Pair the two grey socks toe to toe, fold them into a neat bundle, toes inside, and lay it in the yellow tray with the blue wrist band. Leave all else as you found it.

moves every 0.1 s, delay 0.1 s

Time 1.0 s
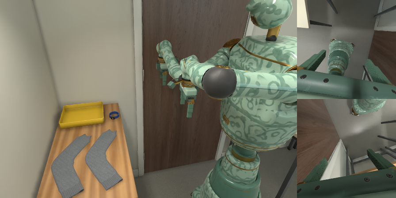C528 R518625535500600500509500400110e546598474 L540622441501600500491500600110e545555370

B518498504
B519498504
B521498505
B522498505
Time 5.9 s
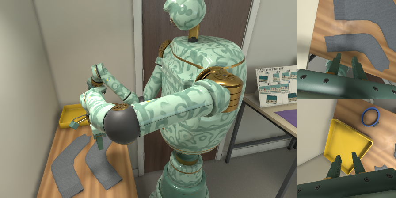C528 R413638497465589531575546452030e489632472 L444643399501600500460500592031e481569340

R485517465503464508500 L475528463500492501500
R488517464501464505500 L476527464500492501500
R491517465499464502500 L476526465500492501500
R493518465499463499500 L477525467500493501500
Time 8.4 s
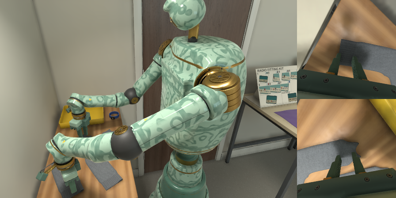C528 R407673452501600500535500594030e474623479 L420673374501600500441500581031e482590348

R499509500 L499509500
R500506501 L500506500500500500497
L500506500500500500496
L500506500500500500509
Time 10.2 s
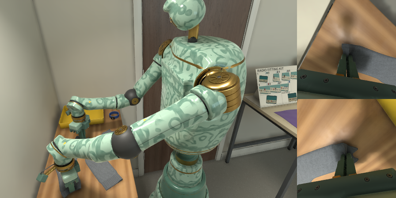C528 R406675450499600500534501594003e475624477 L418675376499600499441500581005e481592350

R520471506499499507500 L522471508499499506500
R527473508499499505500 L530473511499500506490
R534480510499499503500e517515532 L538480513499500504500
R539488511499499501500e518513534 L543488515500499501500
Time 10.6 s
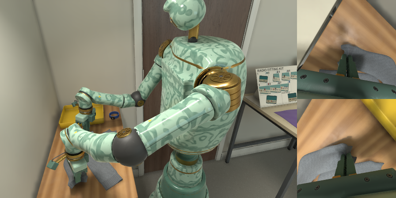C528 R414663453489599498533506594003e482631485 L427664379488599498440495580004e485583336

R542499512500499499500 L546498516501499498500
R540508512501499496500 L544508515501499496500
R535517510501499494500 L538517513501499494500
R528522508501499493500 L531522510501499493500
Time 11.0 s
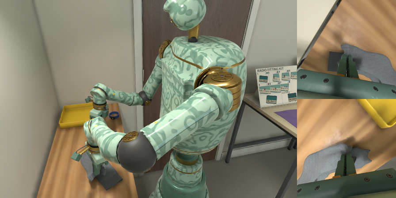C528 R430662457488599498531506595003e491636498 L445662384489599498439495579004e489581329

R520523506502500493500 L521522507501499494500
R512520503502500494500 L513520505501500495500
R507515501501500496500 L507515502501500496500
R503509501500500497500 L504509501501500497500
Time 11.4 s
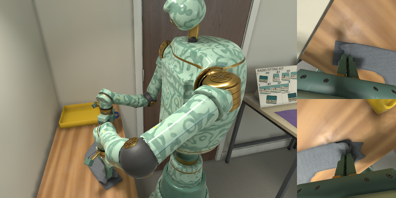C528 R439671460497600500531501595003e497639499 L455671388497600499438499579004e490587331

R502504501 L502504500
hold
L500500500
R500500500
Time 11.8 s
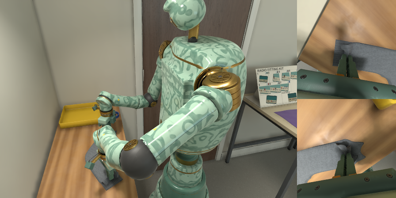C528 R440673460500600500531500595003e498639498 L456674388500600500438500579004e490588331

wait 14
R500500500500500500540 L501500500500500500540
R500500500500500500540 L501500500500500500540
R501499500500500500540 L500500500500500500540
R501499500500500500521 L500499500500500500520
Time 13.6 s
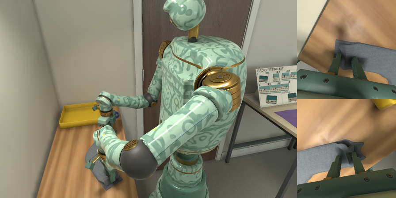C528 R440674460500600500531500595043e498639498 L456674388500600500438500579044e490588331

hold
hold
R500500501 L501499498
R501500503499500500500 L504496496
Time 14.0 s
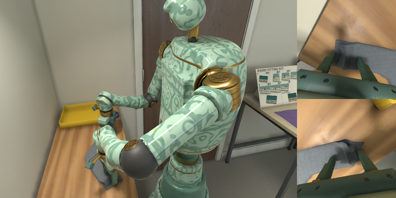C528 R440673460500600500531500595064e498639498 L456674388500600500438500579064e490588331

R502501506498500501500 L509491489
R504502509496499502500 L515486480500502501500
R504503510496500502500 L520483471499504502500e521484471
R503505508497500501500 L523482465499506503500e527482468
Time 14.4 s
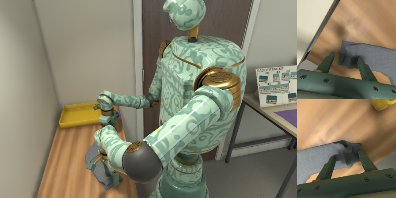C528 R441674462499600496531504595064e501640499 L459670383499600500439499579064e494586326

R502506504 L521484467499506503500
R501505501 L516488476499504502500
R500504501 L510493485
L504497494500501500500
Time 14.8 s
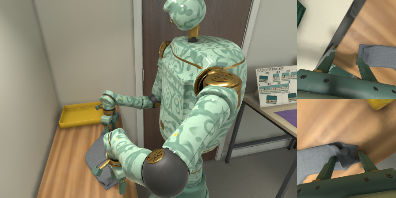C528 R442676464498600494531507595064e505641499 L467664370495600499445498584064e505579314

hold
hold
hold
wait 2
L499499501
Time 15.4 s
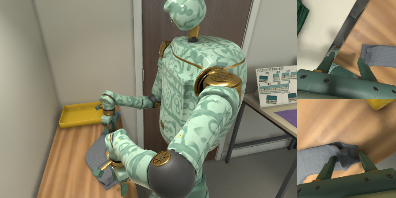C528 R442676464498600494531506595064e505641499 L468663368495600499446498584064e507579312

hold
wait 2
R500503500499500500460
R499503499499500500460
R499503496499500500460
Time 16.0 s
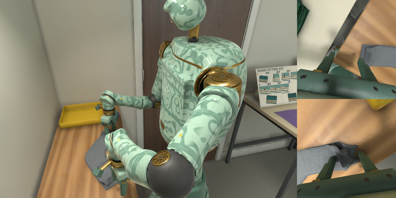C528 R442676465498600494531506595059e505641499 L468663368495600499446498584064e506579312

R499502498500500500490
R499503498501500500490
R499503498501500500491
R499502498500500500494
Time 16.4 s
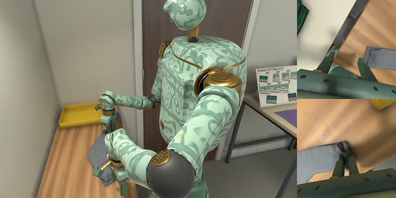C528 R441676463498600493531507595011e504641498 L468663368495600499446498584064e506579312

R499501498
R499497497501499501500
R499490496502498503500
R498480492503496505500e488496509
